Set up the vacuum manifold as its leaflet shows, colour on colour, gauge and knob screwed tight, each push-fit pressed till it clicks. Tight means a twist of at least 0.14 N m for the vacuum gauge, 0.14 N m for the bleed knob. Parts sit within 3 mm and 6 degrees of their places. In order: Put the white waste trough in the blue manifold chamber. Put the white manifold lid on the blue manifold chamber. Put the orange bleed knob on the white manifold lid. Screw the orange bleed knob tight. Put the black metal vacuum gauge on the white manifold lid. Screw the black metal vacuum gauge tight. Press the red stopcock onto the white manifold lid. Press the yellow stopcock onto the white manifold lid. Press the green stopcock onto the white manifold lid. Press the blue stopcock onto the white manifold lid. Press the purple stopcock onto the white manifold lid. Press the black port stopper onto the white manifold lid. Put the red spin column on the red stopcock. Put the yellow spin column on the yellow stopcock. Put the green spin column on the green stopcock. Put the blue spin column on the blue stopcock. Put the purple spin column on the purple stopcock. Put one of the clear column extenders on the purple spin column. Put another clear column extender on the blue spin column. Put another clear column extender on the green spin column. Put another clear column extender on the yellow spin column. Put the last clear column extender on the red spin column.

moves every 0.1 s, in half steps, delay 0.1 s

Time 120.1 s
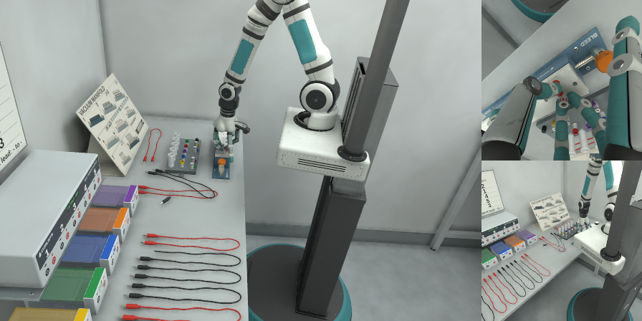C533 R500691568497600503400497500013t500487645i600467640m508512646r491512646l400468640e538534550

R502518501
R502522501
R502526501t500531474m483476478r519475477
hold
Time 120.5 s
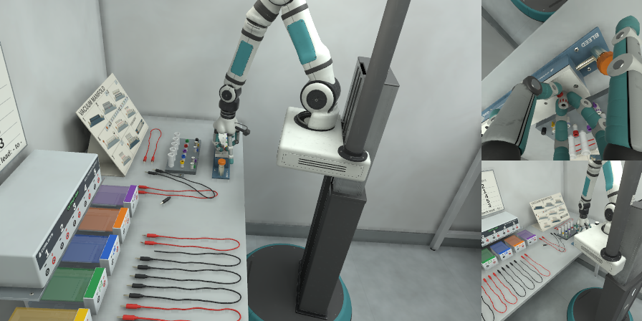C533 R500692568497600503400497500012t500487645i600467640m508511645r491512645l400468640e536535551

hold
hold
R502508501t500517490m490487491r510486491
R502494501t500500501m500499500r500499500
R502494501t500499500m500501500r500501500
